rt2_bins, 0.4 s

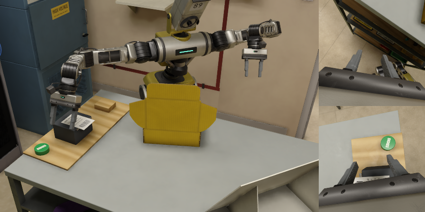R 432 -671 117, 36 -31 -88, -65 -76 0, 77. L 364 239 144, 46 -21 -86, -42 -91 0, 52. Camera 1639 -732 933, -79 30 -54, 35 94 1

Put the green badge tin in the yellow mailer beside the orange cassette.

0 128 70 128 127 126 114 77 128 128 128 128 128 128 135
